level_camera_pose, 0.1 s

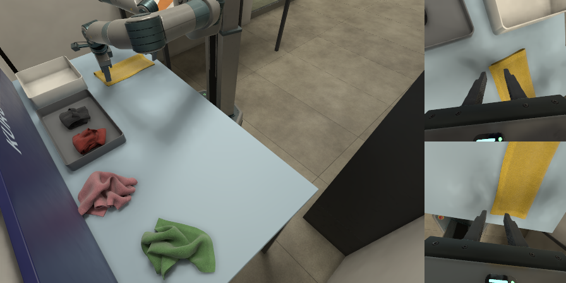R -322 692 1124, -18 96 21, -75 -28 60, 45. L -505 692 953, -22 94 26, -47 -34 81, 45. Base. Camera 765, 0 79 62, 100 0 0
R420673531482596521425472560045 L374673488478594526453466581045 B500500500

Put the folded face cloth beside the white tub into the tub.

R418673532483596520423474558045 L374673488478594526455466583045
